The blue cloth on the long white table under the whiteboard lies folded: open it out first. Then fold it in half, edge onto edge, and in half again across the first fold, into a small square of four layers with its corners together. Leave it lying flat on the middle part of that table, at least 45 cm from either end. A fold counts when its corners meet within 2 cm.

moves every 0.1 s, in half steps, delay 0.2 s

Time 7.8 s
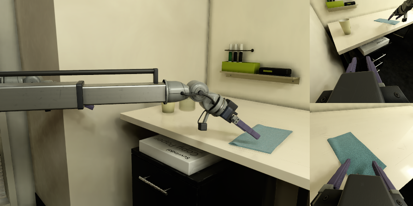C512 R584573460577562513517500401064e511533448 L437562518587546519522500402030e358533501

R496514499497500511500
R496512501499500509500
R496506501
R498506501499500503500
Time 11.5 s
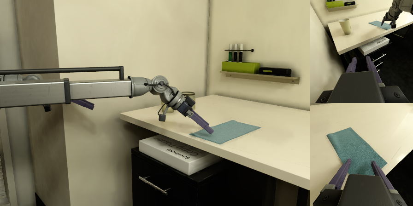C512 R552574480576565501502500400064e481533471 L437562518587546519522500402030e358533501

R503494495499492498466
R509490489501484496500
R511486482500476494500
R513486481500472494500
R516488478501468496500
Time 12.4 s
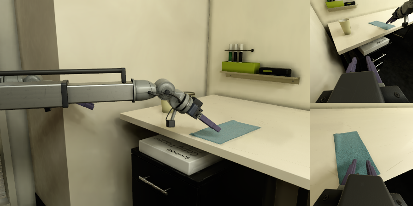C512 R558572473574561528535500406030e486533450 L437562518587546519522500402030e358533501

R514502479499468503500
R512502484499472503500
R512502484499474503500
R508502487499480503500
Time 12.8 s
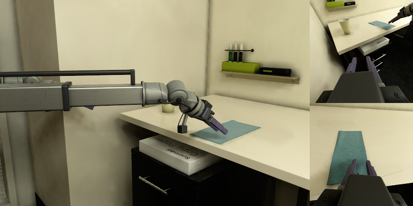C512 R561573468566562542554500416030e493533440 L437562518587546519522500402030e358533501

R507502489496486501500
R503500497498492501500
hold
hold
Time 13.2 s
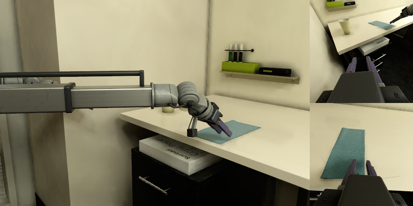C512 R563574466559564550565500424030e501533433 L437562518587546519522500402030e358533501

R497498499
hold
R502502499499498503500
R506508500495496504500
R506512500494498506500
R501514502494500506500
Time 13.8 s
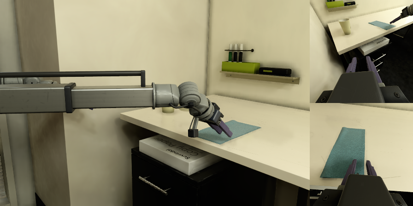C512 R563574466558564550565500424030e502533432 L437562518587546519522500402030e358533501

R498512501494500506500
R498510501496500506500
R498506501497500503500
R499500503
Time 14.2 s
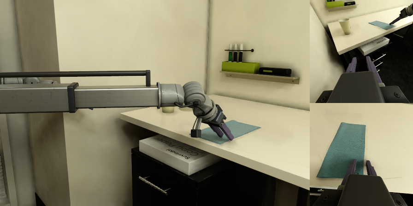C512 R564577466554569547566500425030e505533434 L437562518587546519522500402030e358533501

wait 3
R498496501
hold
hold
R499496503500500500500
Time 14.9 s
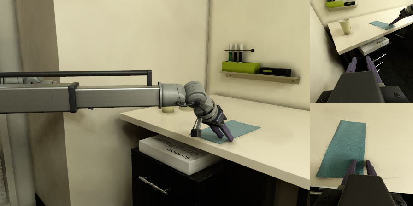C512 R564578465553571547566500425030e506533434 L437562518587546519522500402030e358533501

hold
hold
R499496503
hold
hold
hold
R498496501500500500497
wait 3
R501496502500500500497
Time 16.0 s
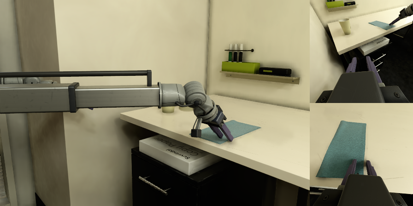C512 R564578466553571547566500425030e505533434 L437562518587546519522500402030e358533501

hold
R498496501500500500497
hold
R498498501500500500497
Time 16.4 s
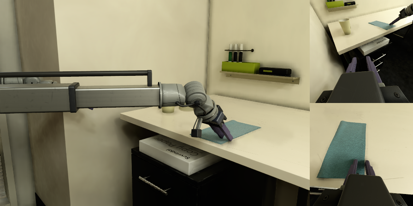C512 R564578466553570547566500425024e506533434 L437562518587546519522500402030e358533501

hold
R498496501499500498497
R498496501
R498498501500500500497
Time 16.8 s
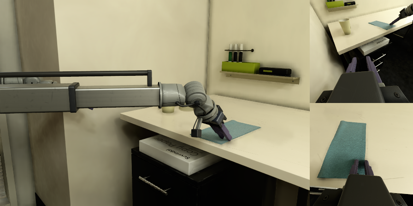C512 R564578466553571547566500425018e506533434 L437562518587546519522500402030e358533501

hold
R500496500500500500497
hold
R498496501500500500497
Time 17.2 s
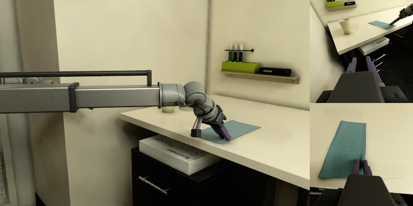C512 R564578466553571547566500425008e505533434 L437562518587546519522500402030e358533501

hold
hold
hold
hold
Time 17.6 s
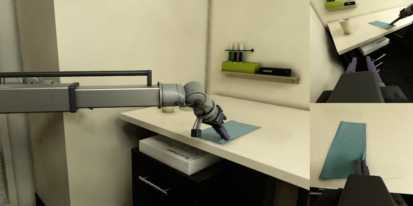C512 R564578466553570547566500425002e505533434 L437562518587546519522500402030e358533501

hold
R499486503504500494500
R497474503509500489500
R493466504512500486500
R492466507512500486500
R490470509511500488500
R490474509510500491500
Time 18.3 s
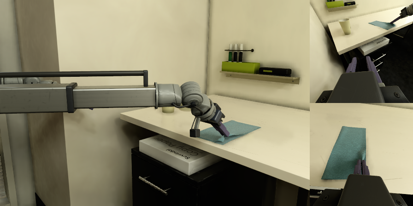C512 R563574467558564551566500425002e502533433 L437562518587546519522500402030e358533501

hold
R498492501501500497500
R500496500
hold
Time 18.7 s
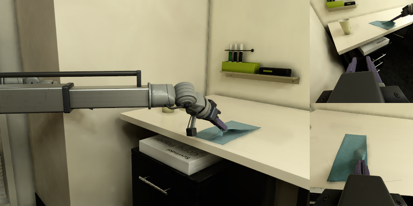C512 R562570468561557554566500425002e498533432 L437562518587546519522500402030e358533501

R497494503501500497500
R492482507506498494500
R484466516511496488500
R474452525515496482500
R464444537519496479500
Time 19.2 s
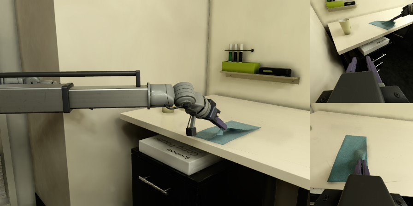C512 R561568469562555556566500425002e497533432 L437562518587546519522500402030e358533501

R450446548519496479500
R443452556515498482500
R439462564513498487500
R436474567508500493500
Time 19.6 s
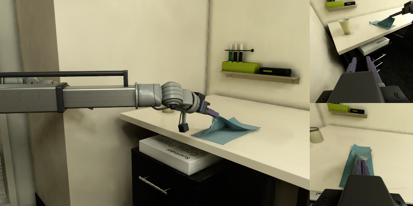C512 R553557477567537564569500427002e484533436 L437562518587546519522500402030e358533501

R436496567500500500500
R437516565494500506500
R441536563487500513500
R443548558483500518500
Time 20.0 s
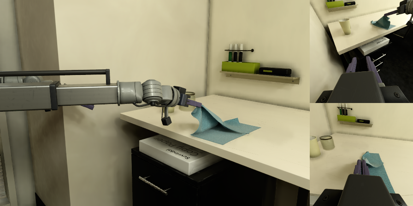C512 R541554490569532565569500427002e473533445 L437562518587546519522500402030e358533501

R453554549480500521500
R462556540480500521500
R473550528481500519500
R479542519483500518500
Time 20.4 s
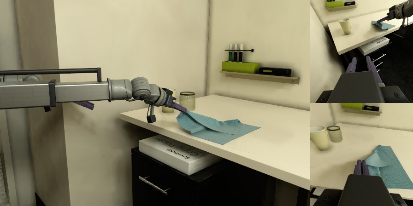C512 R529563502564548560569500427002e465533457 L437562518587546519522500402030e358533501

R487534513486500515500
R490524509489500512500
R495514504
hold
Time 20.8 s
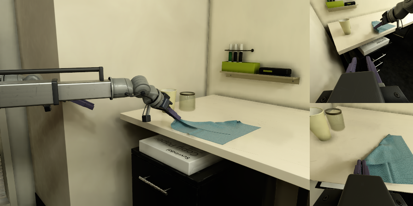C512 R525573507556564553569500427002e466533466 L437562518587546519522500402030e358533501

hold
R498498501
R498498501500500500511
hold
hold
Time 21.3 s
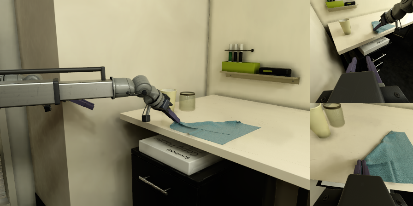C512 R525575507555566552568500427002e466533467 L437562518587546519522500402030e358533501

hold
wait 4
R498498501
R492502509498500501500
R484504516497500503500
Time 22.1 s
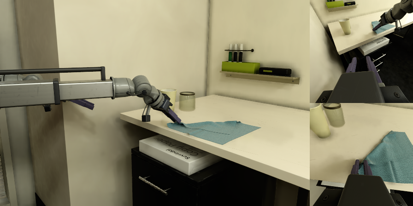C512 R525575507555566552568500427013e466533467 L437562518587546519522500402030e358533501

R476504524
R470500531
R470490531503500495500
R474474525509500489500
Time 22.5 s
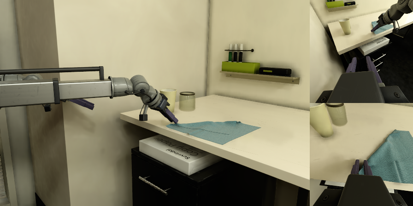C512 R521576511554567551568500427013e465533470 L437562518587546519522500402030e358533501

R489456510517500482500
R506442492522504478500
R534444464520514479500
R559450441517524480500
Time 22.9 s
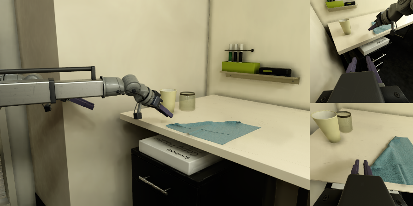C512 R517570515560558555568500427013e457533472 L437562518587546519522500402030e358533501

R571464427510530486500
R573476420506534492500
R565488420503536495500
R556496425499536498500
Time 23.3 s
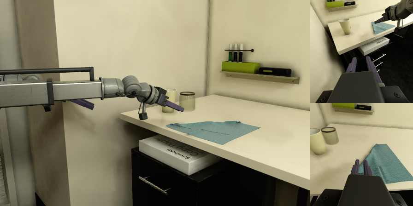C512 R532561500577544546551500414013e459533463 L437562518587546519522500402030e358533501

R546502435498536501500
R540504436499538503500
R533508441499536504500
R530510444500534506500
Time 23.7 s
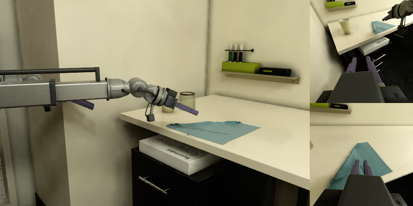C512 R542561485586544524527500404013e464533462 L437562518587546519522500402030e358533501

R524510452500530506500
R518510458500526506500
R513510468498522507500
R511508475499518504500
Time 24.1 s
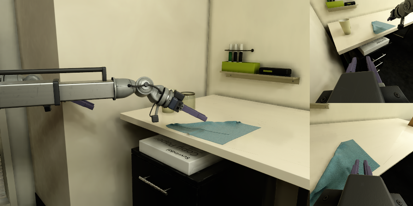C512 R547564475587548507508500400013e468533463 L437562518587546519522500402030e358533501

R506504487
R501500496
R497498499500500500500
hold
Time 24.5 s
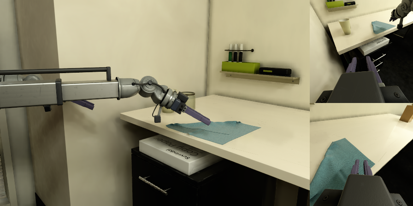C512 R549565471586551498498500400013e472533464 L437562518587546519522500402030e358533501

R498498501
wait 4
R507498510498510501517
R519500521498520501500
R528502533501528502500
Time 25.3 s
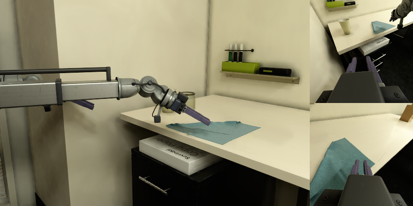C512 R549566471586551498497500400013e472533466 L437562518587546519522500402030e358533501

R530504534501532504500
R531508538502534506500
R533514538502536508500
R531522536504534513500
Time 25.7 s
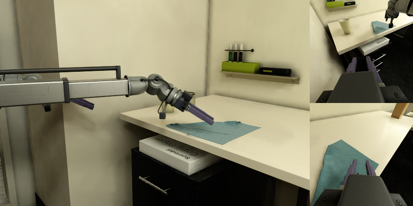C512 R555566477583552483479500402030e479533478 L437562518587546519522500402030e358533501

R528530533507530517500
R518534522508520518500
R507532510508510518500
R501526502507502517500
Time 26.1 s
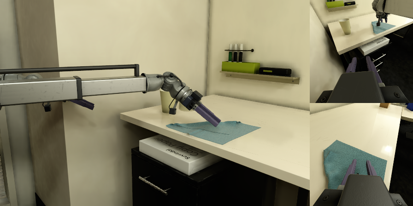C512 R561571484572560465456500410030e494533495 L437562518587546519522500402030e358533501

R500518500506500511500
R497508499504500505500
R498502501
hold
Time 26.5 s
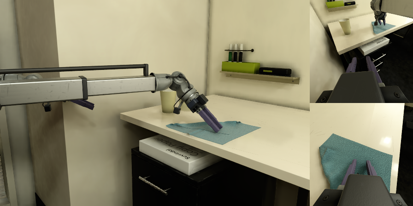C512 R563577486563570466452500412030e500533497 L437562518587546519522500402030e358533501

hold
R498498501500500500497
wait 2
R500498500500500500508
R500498500500500500497
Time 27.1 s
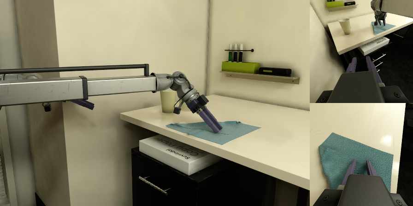C512 R562578486562571466452500412030e501533496 L437562518587546519522500402030e358533501

hold
hold
R500498500500500500508
R500498500500500500497
hold
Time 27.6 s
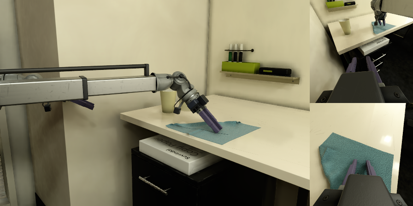C512 R563578486562571466452500412024e501533496 L437562518587546519522500402030e358533501

hold
hold
hold
R497498499500500500497
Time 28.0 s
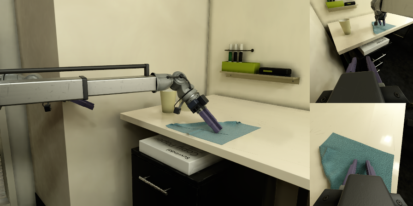C512 R563578486562571467452500412021e501533496 L437562518587546519522500402030e358533501

hold
R500498500500500500497
R500498500
R500498500498500501497
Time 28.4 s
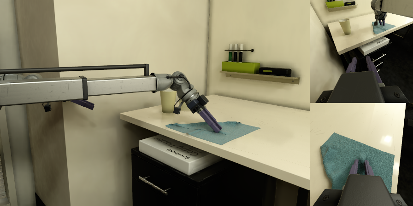C512 R562578486562571467452501412019e501533496 L437562518587546519522500402030e358533501

hold
R498498501500500500497
hold
R499498498500500500497
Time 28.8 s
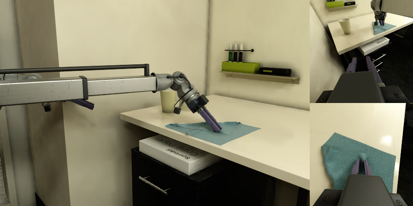C512 R563578486562571466452500412013e501533497 L437562518587546519522500402030e358533501

hold
R500498500
hold
hold
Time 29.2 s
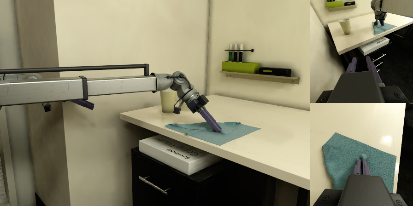C512 R563578486562571466452500412004e501533496 L437562518587546519522500402030e358533501

R499486503496500493500
R499474504493500485500
R498468507493500483497
R497466509491500484500
R497468511491500486500
R497474511494500487508
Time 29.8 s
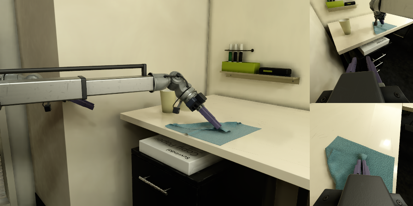C512 R562573486568563463452500412003e497533499 L437562518587546519522500402030e358533501

R498484507
R497492503499500496508
hold
R500496500500500500508
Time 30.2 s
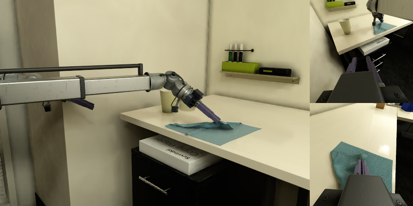C512 R562570488572557461452500412002e495533502 L437562518587546519522500402030e358533501

R500498500
hold
hold
hold
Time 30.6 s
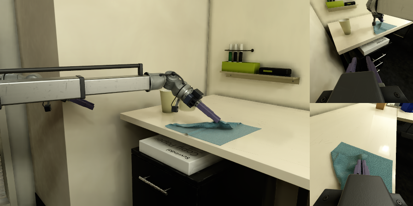C512 R562569489572557461452500412002e495533502 L437562518587546519522500402030e358533501

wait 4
R497496499
hold
hold
hold
R499484504496494493500
R499470511493486485500
R496460520492480482500
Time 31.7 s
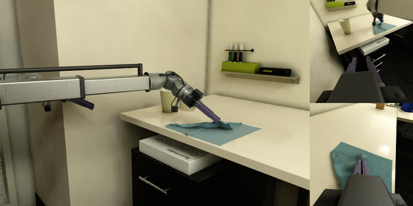C512 R562569488573557461453500412002e494533502 L437562518587546519522500402030e358533501

R496456527491476480500
R496454533493472479500
R495456537495468478500
R495462544496466482500
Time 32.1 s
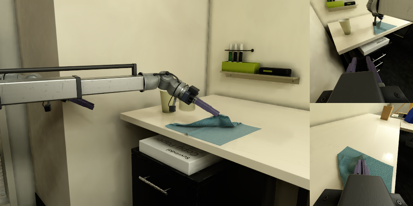C512 R562562493584544470467500406002e486533500 L437562518587546519522500402030e358533501

R495466550497466484500
R494472552498466488500
R493476557499464490500
R493482557499462492500
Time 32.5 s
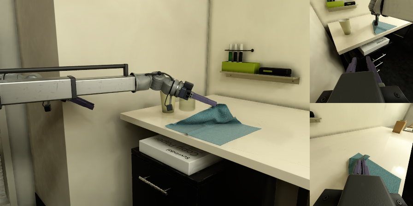C512 R561554502594533491490500400002e480533497 L437562518587546519522500402030e358533501

R493492557501462497500
R494504554501462502500
R496514554498462507500
R496522552495464512500
